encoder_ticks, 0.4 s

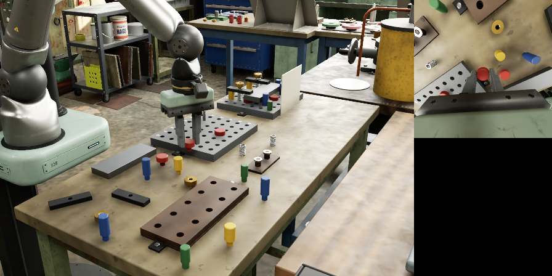R joints 0 22 14 111 -7 48 47, 494 93 63, 0 0 -100, -49 -87 0, 27. Torso joints 462. Base. Camera 1055 -666 483, -51 76 -40, 83 55 -2
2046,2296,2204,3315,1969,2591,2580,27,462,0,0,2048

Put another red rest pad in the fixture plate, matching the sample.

2028,2228,2252,3331,1978,2642,2496,1,462,0,0,2048
